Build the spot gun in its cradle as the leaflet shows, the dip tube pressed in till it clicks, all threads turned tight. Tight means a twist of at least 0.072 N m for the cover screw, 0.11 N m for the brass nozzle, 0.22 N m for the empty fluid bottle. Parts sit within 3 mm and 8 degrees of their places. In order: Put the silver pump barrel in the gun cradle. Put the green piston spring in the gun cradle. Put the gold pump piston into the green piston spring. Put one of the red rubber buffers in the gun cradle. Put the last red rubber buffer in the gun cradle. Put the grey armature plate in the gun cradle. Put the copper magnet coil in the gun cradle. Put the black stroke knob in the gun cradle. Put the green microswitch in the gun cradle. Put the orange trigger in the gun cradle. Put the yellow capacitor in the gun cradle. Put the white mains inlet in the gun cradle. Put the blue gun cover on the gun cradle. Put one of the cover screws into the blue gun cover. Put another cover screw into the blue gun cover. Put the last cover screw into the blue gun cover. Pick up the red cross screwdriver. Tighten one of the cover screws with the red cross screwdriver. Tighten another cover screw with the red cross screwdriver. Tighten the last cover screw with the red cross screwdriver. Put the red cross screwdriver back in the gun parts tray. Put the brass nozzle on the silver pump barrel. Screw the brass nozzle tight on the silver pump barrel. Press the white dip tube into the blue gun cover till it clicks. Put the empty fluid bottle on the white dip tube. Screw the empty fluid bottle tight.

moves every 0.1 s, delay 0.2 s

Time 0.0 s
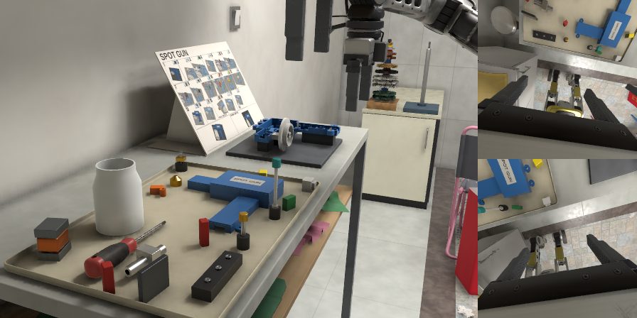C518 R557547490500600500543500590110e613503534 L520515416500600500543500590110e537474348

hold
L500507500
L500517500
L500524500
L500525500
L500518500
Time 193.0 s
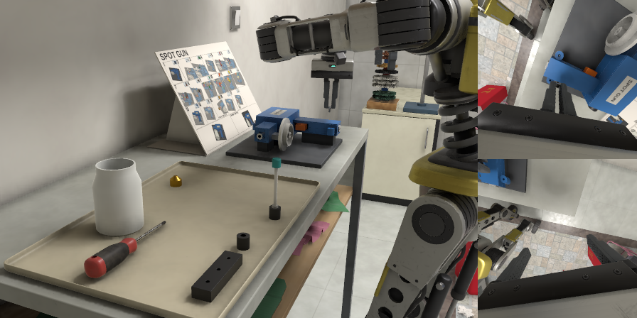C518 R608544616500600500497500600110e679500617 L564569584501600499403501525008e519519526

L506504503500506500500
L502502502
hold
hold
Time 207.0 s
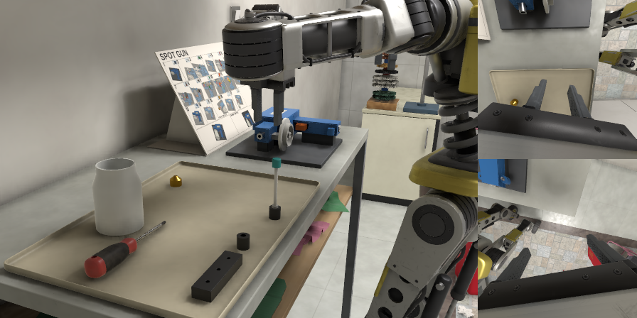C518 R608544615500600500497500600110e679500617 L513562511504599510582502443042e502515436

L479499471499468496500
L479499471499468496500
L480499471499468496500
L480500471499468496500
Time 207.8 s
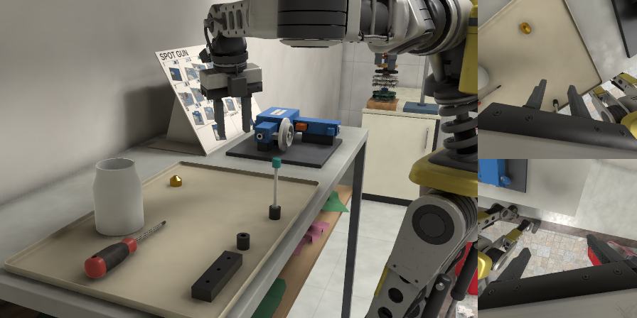C518 R608544615500600500497500600110e679500617 L495561486506599512591490539042e520501414

L480501471499468495500e511494493
L480502471499468495500
L479502471499468495500
L480503471498468495500
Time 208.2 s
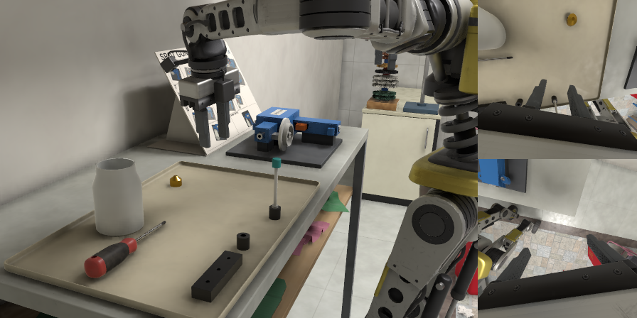C518 R608544616500600500497500600110e679500617 L485562472507599514560485578042e526498409

L480504471498468495500
L479504471499468495500
L479505471499468495500
L480505471498469495500
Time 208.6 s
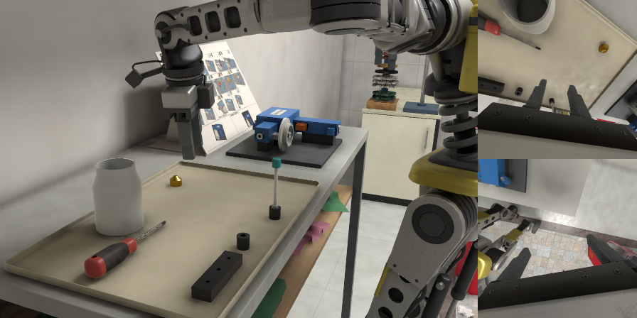C518 R608544615500600500497500600110e679500617 L476563460508599515514484598042e529496408

L480506472498469494500
L480508471498468494500
L479510471498468494500
L480512471498468494500
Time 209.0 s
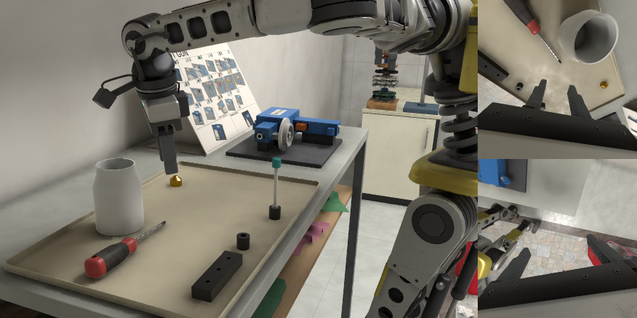C518 R608544615500600500497500600110e679500617 L467566447508598517465487593042e527496409

L480515471498468494500
L480520472498469495500
L481525474498471495500
L487525481499480496500
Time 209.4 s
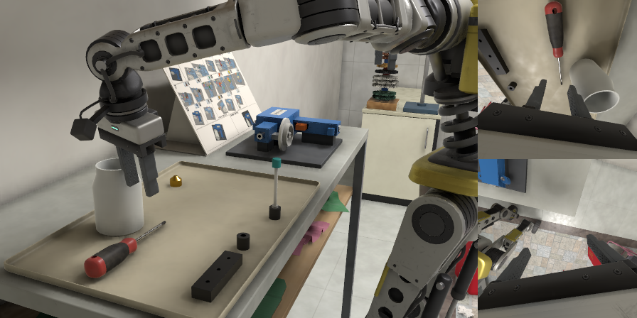C518 R608544615500600500497500600110e679500617 L458572434509598519424495565042e523499412

L493522490499490498500
L497514496499496500500
L499507498499498500500
L499503499
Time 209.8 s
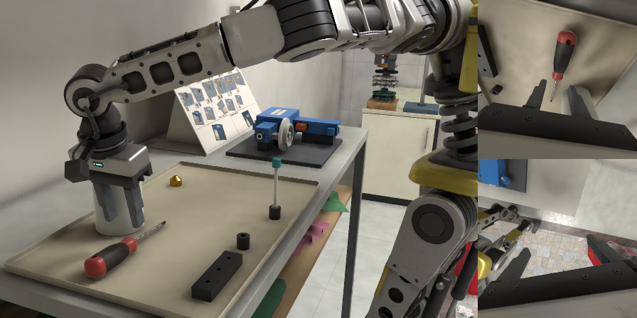C518 R608544615500600500497500600110e679500617 L453582427509598520410500543042e516505417

hold
L500501500
hold
hold
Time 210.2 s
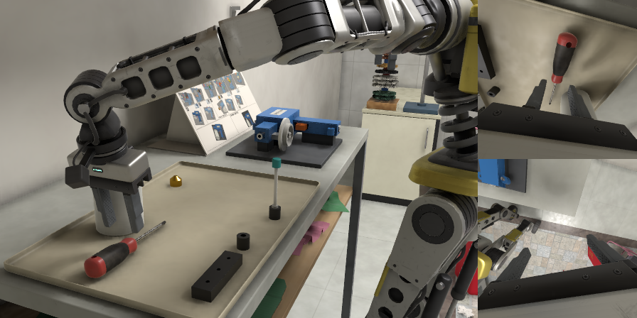C518 R608544615500600500497500600110e679500617 L452583427509598519409500542042e516506418

hold
L500509499501499500500
L501519499501499501500
L501522500
L500520500
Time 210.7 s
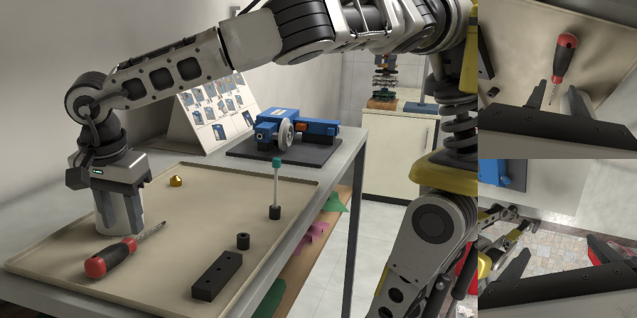C518 R608544616500600500497500600110e679500617 L452585427509598520409500541042e515506418

L500513500
L500507500
hold
hold
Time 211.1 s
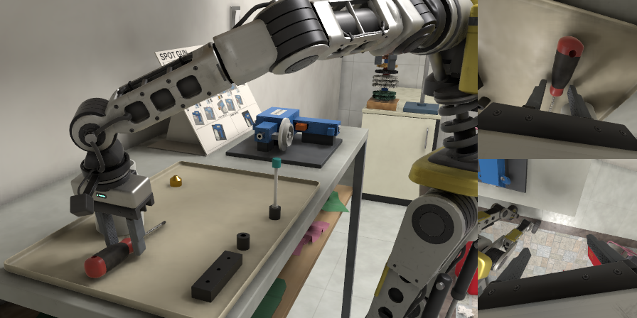C518 R608544615500600500497500600110e679500617 L453593427508598520409499541042e514509420

L500500500500500500479
hold
hold
hold
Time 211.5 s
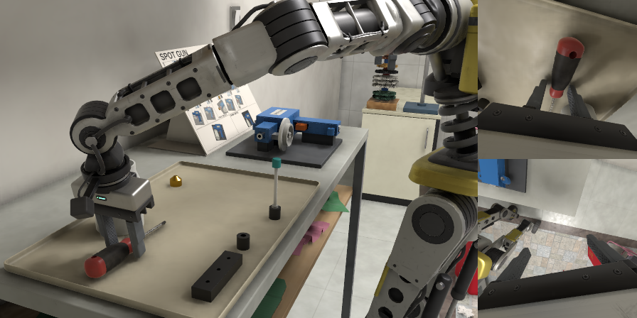C518 R608544615500600500497500600110e679500617 L453594426508598520409499541027e513510420

L500500500500500500493
L500500500500500500504
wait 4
L500488500
L500477500
L501469500
L501465502500501500500
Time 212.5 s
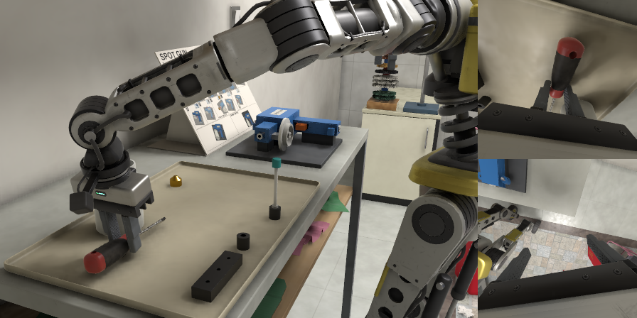C518 R608544615500600500497500600110e679500617 L452590426508598520409499541027e514509419

L504459510501507500500
L509456519502515500500
L514459529503523500500
L517466537505529500500e506499495
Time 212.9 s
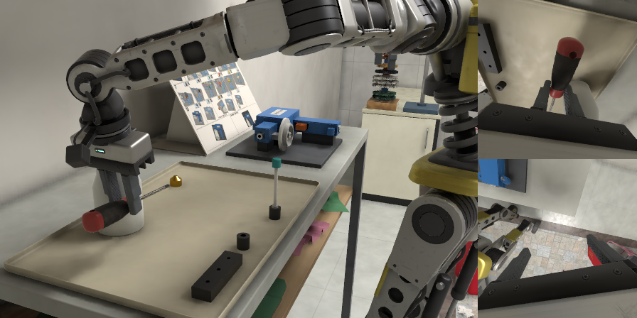C518 R608544615500600500497500600110e679500617 L454574430509598520412499548027e518503415

L517474540506531500500
L518479540506531500500
L518483541507531500500
L518485541508531500500
